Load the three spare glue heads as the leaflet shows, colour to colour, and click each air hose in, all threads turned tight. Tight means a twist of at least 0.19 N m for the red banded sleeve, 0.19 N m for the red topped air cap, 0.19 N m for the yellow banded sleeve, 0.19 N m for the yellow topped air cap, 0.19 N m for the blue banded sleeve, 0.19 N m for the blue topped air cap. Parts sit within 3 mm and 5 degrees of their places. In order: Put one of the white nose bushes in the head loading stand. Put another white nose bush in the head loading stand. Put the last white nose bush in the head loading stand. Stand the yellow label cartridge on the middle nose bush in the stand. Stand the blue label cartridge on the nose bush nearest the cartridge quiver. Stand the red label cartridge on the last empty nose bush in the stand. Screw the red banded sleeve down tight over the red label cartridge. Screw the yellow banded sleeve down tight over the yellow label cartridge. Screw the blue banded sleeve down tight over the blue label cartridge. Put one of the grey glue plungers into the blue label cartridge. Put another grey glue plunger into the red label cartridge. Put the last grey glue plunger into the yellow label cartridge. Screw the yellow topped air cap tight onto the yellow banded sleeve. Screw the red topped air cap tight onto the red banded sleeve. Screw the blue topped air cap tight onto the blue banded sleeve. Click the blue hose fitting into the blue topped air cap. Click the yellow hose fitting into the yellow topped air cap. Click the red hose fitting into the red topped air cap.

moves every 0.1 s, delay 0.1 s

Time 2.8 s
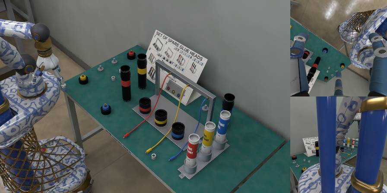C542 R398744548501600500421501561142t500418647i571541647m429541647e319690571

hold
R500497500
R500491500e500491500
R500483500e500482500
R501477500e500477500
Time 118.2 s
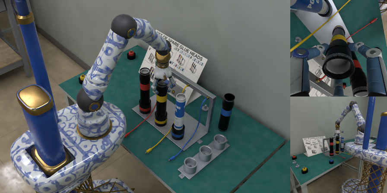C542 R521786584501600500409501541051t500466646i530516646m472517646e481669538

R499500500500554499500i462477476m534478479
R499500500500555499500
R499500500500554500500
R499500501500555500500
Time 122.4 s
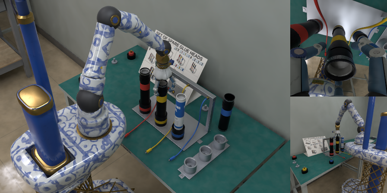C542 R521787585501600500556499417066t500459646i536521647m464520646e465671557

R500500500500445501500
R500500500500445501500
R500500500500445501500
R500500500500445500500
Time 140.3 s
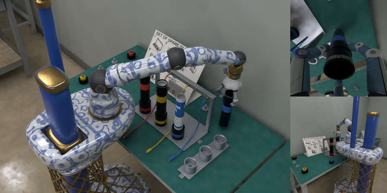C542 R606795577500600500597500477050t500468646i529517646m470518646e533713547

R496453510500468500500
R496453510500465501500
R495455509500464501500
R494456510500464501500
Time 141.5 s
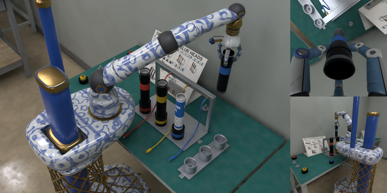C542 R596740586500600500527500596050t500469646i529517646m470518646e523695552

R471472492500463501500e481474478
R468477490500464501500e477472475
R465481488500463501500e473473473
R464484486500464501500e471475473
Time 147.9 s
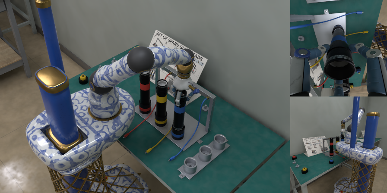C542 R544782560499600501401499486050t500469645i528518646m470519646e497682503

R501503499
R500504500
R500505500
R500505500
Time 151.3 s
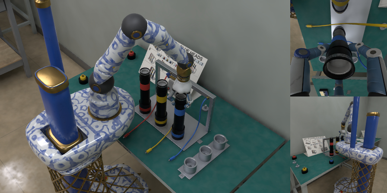C542 R544786560499600501597501525051t500468646i529517646m471518645e491667535

R504500499499555500500t501528487i456484474m539480477
R504500499499556500500
R503500499499555500500
R503499498499555500500
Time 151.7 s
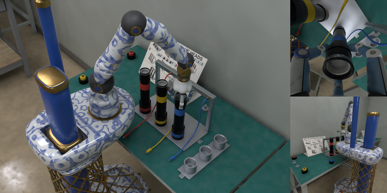C542 R544786560498600501579502438050t500467646i528517646m470517646e491666540

R502499498499555501500
R502499498499555501500
R501499498499555500500
R501499498498555500500i460482474m542483476e499500507
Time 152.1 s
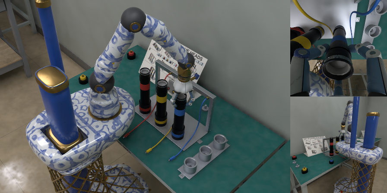C542 R544786560498600502519502402051t500468646i527518646m469517646e490666544

R501499498499555501500i461481475
R501499499499555501500
R500499499499555501500
R500499499499552501500i462482477m543483476
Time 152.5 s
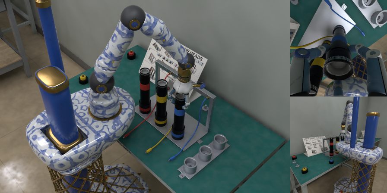C542 R545787560499600502434500425051t500469646i526519646m468517646e490665548

R500499500499544501500
R500499500499536501500e497502523
R500499500499524501500e496503529
R500498501499511500500
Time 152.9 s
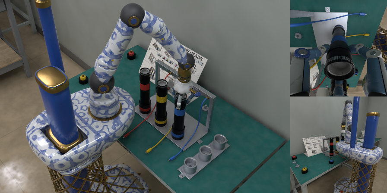C542 R545787559498600502402499483051t500470645i527519646m469519646e489666554

hold
hold
R500500500t500520492i469485485m533484484
Rt500507498i488494497m512495497e501500505
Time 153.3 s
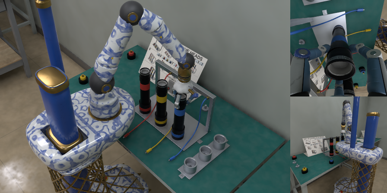C542 R545787560499600501400499493051t500470645i528519646m470520646e488666558

R500501500t500499500i500500501m500500501
R499502500500497500500t500499500i501500500m499501500
R499502500501484500500t500498500i501501500m499501500
R500501500501469500500t500498500i501501500m499501500
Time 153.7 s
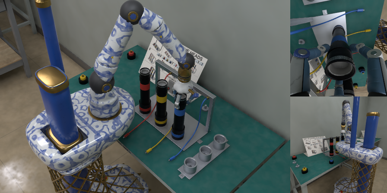C542 R545787560499600501400499491055t500468645i530520647m468520647e488666559

R500500500501456499500t500494500i504502500m497502500
R499500500501448499500t500492501i505500500m496502500
R500500500501445499500t500494501m497501500
R501500500501445499500m499499500
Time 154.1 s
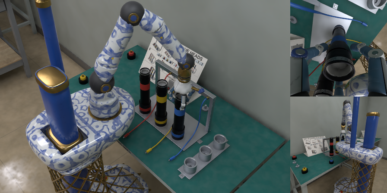C542 R545787560499600501423500436063t500462646i533522647m465522647e489666556

R500499500501445499500
R500499500501444499500
R500500500501445500500m501499500
R500500500501445500500
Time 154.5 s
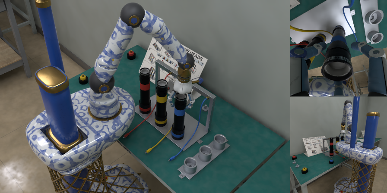C542 R545787560499600501494501400066t500459647i535521647m464521647e489666553

R500500500501445499500
R500500499502445499500e501500486
R500500500501445500500
R500499500501445500500
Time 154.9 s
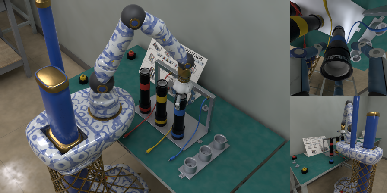C542 R545787560499600501569502428066t500459647i535521647m464521647e490666548

R500499500501445499500
R500500499501445499500
R500500500501446500500
R500500500501445500500
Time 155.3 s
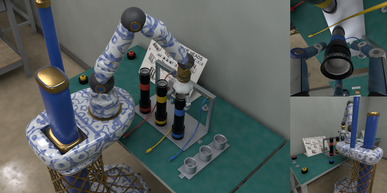C542 R545787560499600501600501501066t500459647i535521647m464521647e490666544

R500500500501445500500
R500500500501445500500e503502486
R500500500501446500500
R500500500501445499500
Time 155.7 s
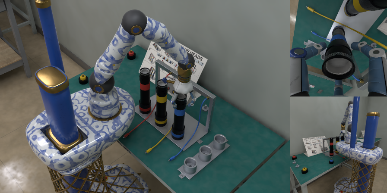C542 R545787560499600501574500567066t500459647i535521647m464521647e491666539

R500500500501444499500
R500500500501445500500
R500500500501445500500
R500500500501445499500e503504483
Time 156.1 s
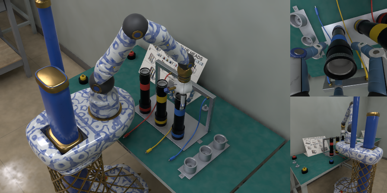C542 R545787560498600501492499600066t500459647i535521647m464521647e492667534

R499500500501444499500
R500500499501445500500
R500500500501445500500
R500500500501447499500
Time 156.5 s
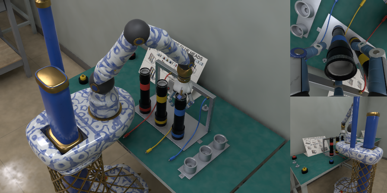C542 R545787560499600501421498561066t500459647i535521647m464521647e494669527

R500500500501452499500
R500500500501460500500
R500500500501477500500
hold
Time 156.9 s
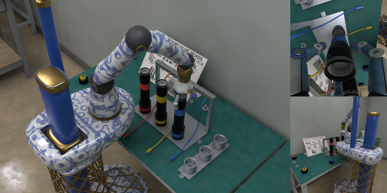C542 R545787560499600501400499496066t500459647i535521647m464521647e495672521

hold
hold
Rt500503500i498498500m503498500
Rt500505500i496497500m505497500
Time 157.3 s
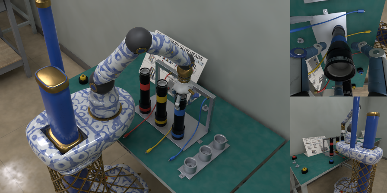C542 R545787560499600502401499489066t500460647i535521647m464521647e495672520

Rt500505500i496497500
Rt500505500i496497500m505497500
Rt500505500i495497500m500500499
Rt500505500i499500500
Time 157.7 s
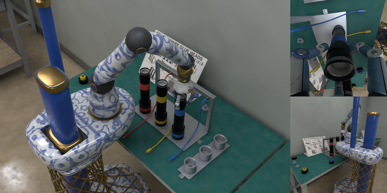C542 R545787560499600502401499489056t500466647i531518647m468519647e495672520

Rt500502500
Rt500511496i484491494m518490494
R500500500t500522491i469482485m532481486
Rt500531484i460476475m541476476
R500500500500501500500t500530485m540478477
R500500500500506500500i462478476
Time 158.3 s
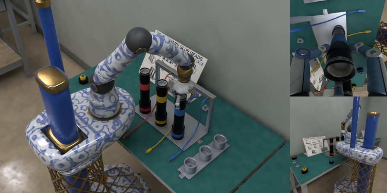C542 R545787560499600502401499489051t500469646i529517646m469517646e496672520

R500500500499512500500
R500500500499523500500i461479476
R500500500499533500500
R500500500499543501500
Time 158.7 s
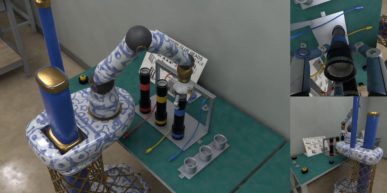C542 R545787560499600501400499508050t500470645i530516646m470518646e495671522

R500500500499550501500
R500500501499552500500
R500500501499553500500
R501500501499553501500
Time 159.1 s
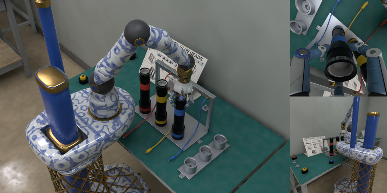C542 R545787559499600502429498570050t500470645i530516646m470518646e494669529

R501499501499554501500i459481476m537477478
R501499501498553501500e498498511
R502499502498553501500
R502499502499553501500
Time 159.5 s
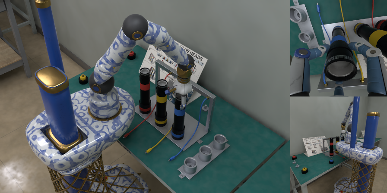C542 R544787559499600502500498600050t500469645i531515647m471518645e492667534

R502499501499553500500
R503499501499553500500i457483474m536478479
R503499501499553501500
R503499501499553501500
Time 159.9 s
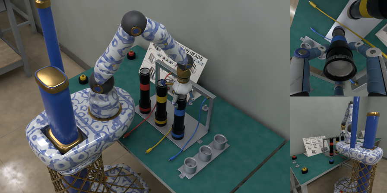C542 R544788559499600502571499570050t500469646i531515646m471517645e491666540

R504499501499552501500
R504499500499553501500
R504499500499553501500i458484476m536479480
R504499499499553501500
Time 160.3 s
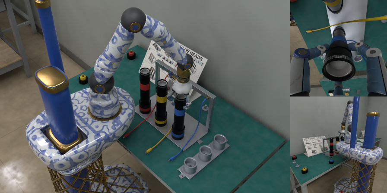C542 R544788560499600501600501499050t500468646i530515646m470516645e490666545

R503498499499553501500
R503498499499553500500t500532485i460483477m538481480
R503499498500553500500e499500505
R502498498500553501500i462482477m540482479
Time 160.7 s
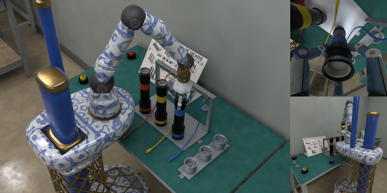C542 R544788560499600501570501429050t500468646i528516646m468515646e490666549

R502498498499553501500
R502498498499553501500
R501498498500553500500
R501498498499553500500m541482478
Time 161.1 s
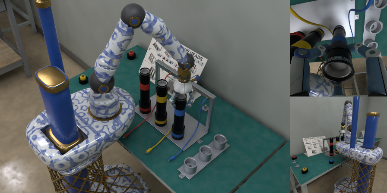C542 R545788560498600501499501400050t500468646i528516646m468515646e490666552

R501498499499553500500
R501498499499553500500
R500498499499553501500
R500498499499552501500e499500506
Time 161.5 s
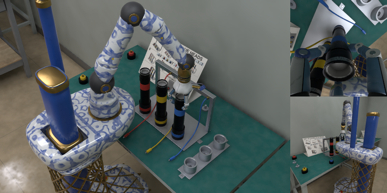C542 R545788560499600501428500431050t500469646i528517646m468516646e489666557

R500498499499552500500i461480476m541480477
R499499499499547500500e497504524
R499499499499539501500e496510544
R500498500499523500500i457486475m535473477e496509536
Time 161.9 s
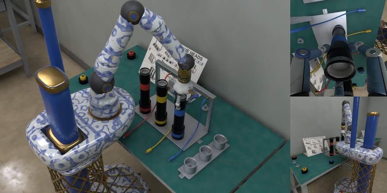C542 R545788560499600502400499497050t500470646i532513646m472522646e488667563

R499500500500489499500i453491475m531467478e501496483
Ri453494475m529464477
hold
Ri458490476
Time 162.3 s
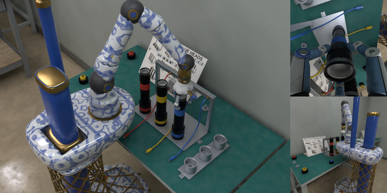C542 R545788559499600502400499501050t500470645i529513646m470523647e488667563

hold
R499499503500501500500t500529486i457491476m535467476
R499499503500504500500
R499499503500506500500e499502508
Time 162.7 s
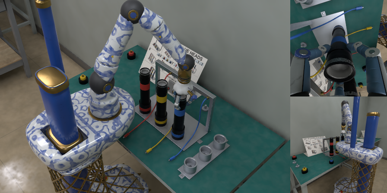C542 R545788559499600502400499501050t500470645i529513646m470523647e488667563

R499499503500507501500i457493476m534465476
R500500501500499500500t500528486i456494476m534464475e500499497
Ri455496476m534462473
Rm533463475
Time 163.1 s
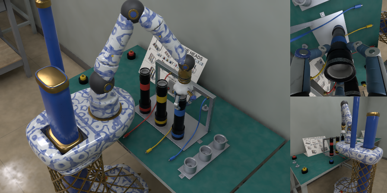C542 R545788559499600502400498504050t500470645i529512646m470523646e489668564

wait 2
R500499501t500520492i466493484m530473484
R500498501t500506498i490498498m508491498
Rt500499500i500501500m500500501e497500506
R500496501t500499500i501501500m499500500
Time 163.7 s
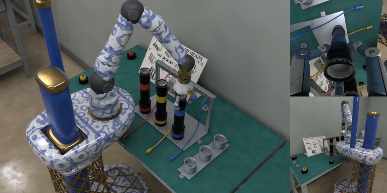C542 R545788559499600502400499503052t500469646i530512646m469523647e488667563

R500491501t500499500i501502500m498500500e493498506
R499484501t500498499m498500499e489496506
R499475501t500493500i504505499m495502499e483494505
R500469500t500487500i508508499m492502499e481494503
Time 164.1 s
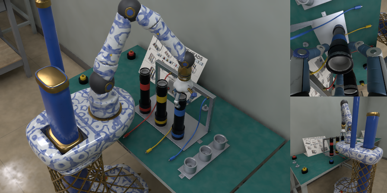C542 R545783559499600502400499504057t500467645i532515647m467524647e485667566

R500471500t500490501i508508500m494500500e483495503
R500480500i504504500m497498500e489497504
R500490500e495499503
hold
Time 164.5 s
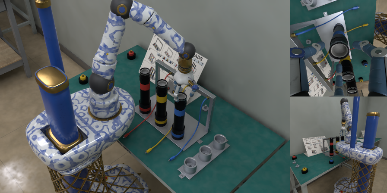C542 R545772559499600502400499504074t500456646i539522646m461524647e478664567

hold
hold
R504497503500497500500t500505500i495498500m505497500
R509493507500494500500t500511500i490495500m509494500e503503508
R516491515500489500500t500512500i490495500m510494500e507507515
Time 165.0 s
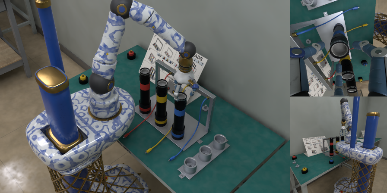C542 R545771560499600502400499502072t500456646i538522646m461523647e478664567

R524490523500483500500t500511500i490494500m510494500e512510517
R533493531500479499500t500501500i499499500m501499500
R538496537500477499500t500508498i489494497m511493496
R541502541500476499500t500502500i499499500m502499500
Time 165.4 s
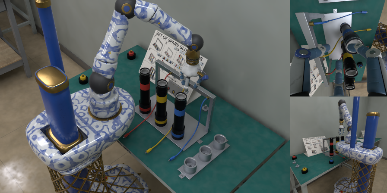C542 R555767569499600501402499479048t500469646i528516646m472517647e483669574

R541508542500476499500t500504501i497498501m503498501
R538516541500478499500t500502500i497498500m503498500
R534524540501480499500t500516494i480489491m520488491
R530533538501482499500t500503499i496498499m504498499
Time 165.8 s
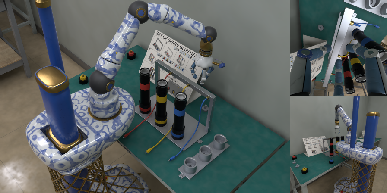C542 R571771587498600500415498447040t500473646i524514646m475514646e496680583

R525541534501484498500t500497502i504503502m496502502
R520547529501487498500m490506505
R515552525501490499500t500495502
R511556521501492499500
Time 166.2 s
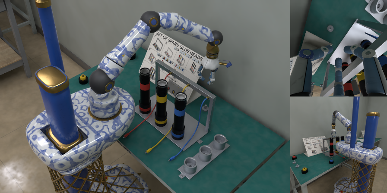C542 R581785601498600499429499430030t500476646i519511645m480511645e508696589

R508559517500494498500
R505560512500496498500
R504559508501497499500
R502554505
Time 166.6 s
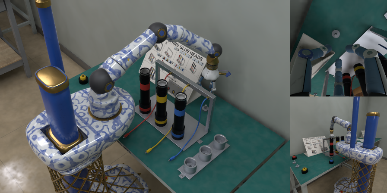C542 R585812610499600499438498422038t500473647i523514646m477513647e515713594

R502547503
R501533502
R500521500
R500510499
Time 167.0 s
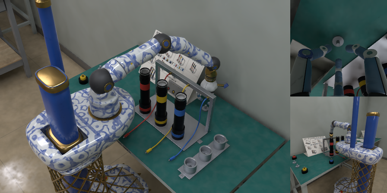C542 R586832612499600500439499421038t500473647i523514646m477513647e519727594

hold
hold
hold
R500503501t500506500i497498500m505497500
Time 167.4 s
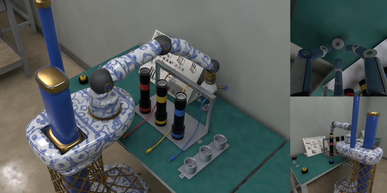C542 R586834612499600500439500421038t500473647i523514646m477513647e520728594

R501508501
R501514501t500506500i496498500
R501518500t500506500i496498501m505497500
R500515500t500506500i496498500m505497500
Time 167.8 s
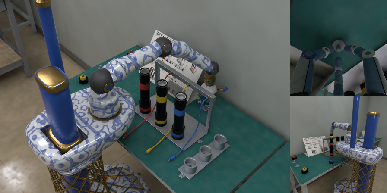C542 R586839612499600500439499421028t500479647i520512646m481511647e520731594

R500511500t500506500i496497500m505497500
R500505500500499499500t500506500i495497500m505497500
Rt500506500i496497500m505497500
R500500500500500500500t500506500i496497500m505497500
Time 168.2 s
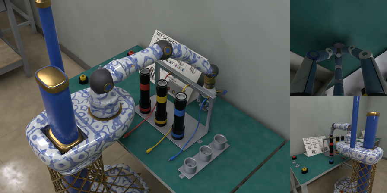C542 R586843612500600500439500421015t500487647i515509647m487507647e521735594

Ri495497500m505497500
Rt500500499i495497500m501499499
Rt500504498i497499498m505497497
R500500500t500508496i493496495m510494494
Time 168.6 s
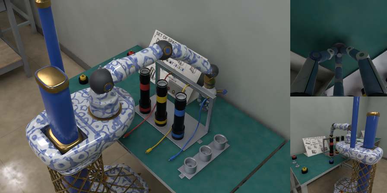C542 R586843612500600500439500421010t500488647i512507648m488507648e521735594

R500495500t500511495i491495494m513493493
R499488500
R499477499t500509496
R500465499
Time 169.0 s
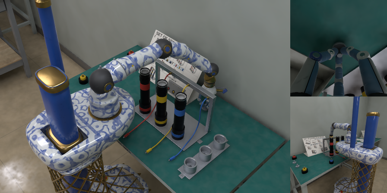C542 R586840612500600500439500421008t500490647i512507646m490507647e521733594

R499453499m511492494
R498445498500499500500t500510495i489494494m512491493
R496441496500498501500t500511495i488493493m514490492
R495440494500498501500t500512494i486492492m515490490
